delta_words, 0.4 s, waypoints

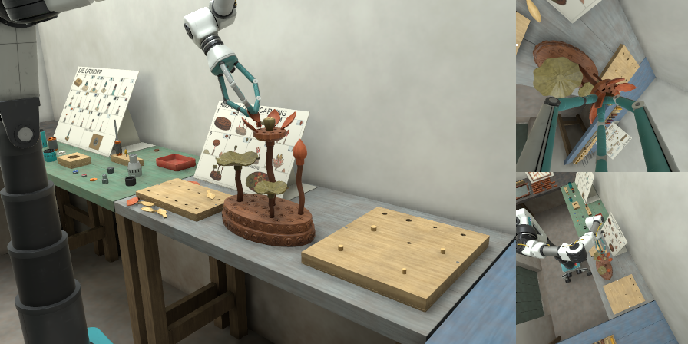R -22 227 1234, 48 75 -45, 59 -66 -46, 3, tips 0 -16 198, 3 1 200, -4 1 200. Base. Camera 543, -1 31 95, 100 4 0

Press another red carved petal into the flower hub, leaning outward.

R right 2 down 9 near 3 tipaway 0 open 11t500510496i481490491m518491491 B500500500
